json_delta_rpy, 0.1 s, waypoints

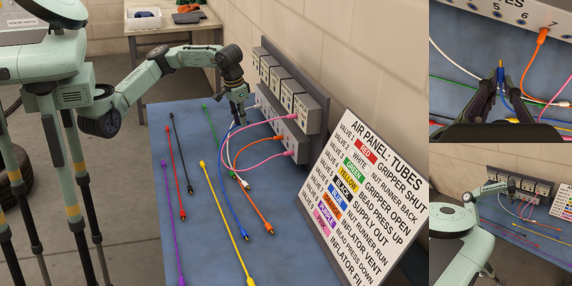R 713 -29 111, 18 5 -98, 26 -96 0, 14. Base. Camera 385 -1384 800, 14 86 -49, 98 -19 -4

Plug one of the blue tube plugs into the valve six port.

{"arm": {"position": {"x": 29.5, "y": -5.6, "z": -10.0}, "rotation": {"roll": -0.3, "pitch": -0.2, "yaw": -12.1}, "grip": 0.01}, "base": {"forward": 0.1, "left": 0.2, "turn_left": 0.0}}
